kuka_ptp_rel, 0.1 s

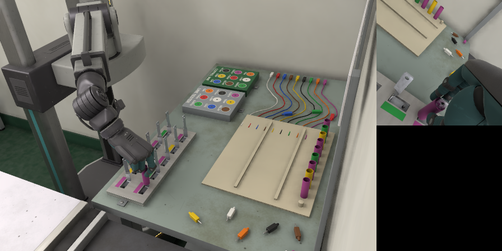R joints 51 85 46 32 -65 -60, 487 -390 874, 0 2 -100, 100 0 0, 16, tips 14 31 122, 24 63 123, 6 62 123, -8 29 65, -17 31 57. Torso joints 618. Base. Camera 963 -955 1517, -41 71 -57, 89 45 -7

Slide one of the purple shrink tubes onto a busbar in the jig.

PTP_REL {A1 -0.59, A2 1.49, A3 1.5, A4 -0.53, A5 -0.96, A6 1.40}
GRIP(29.3)
SET_thumb({thumb_x 0.5, thumb_y -2.5, thumb_z 0.0})
SET_index({index_x 0.0, index_y 2.6, index_z 0.1})
SET_middle({middle_x 0.0, middle_y 3.2, middle_z 0.0})
SET_ring({ring_x 0.1, ring_y -0.5, ring_z 2.8})
SET_little({little_x -0.8, little_y 0.0, little_z 2.3})
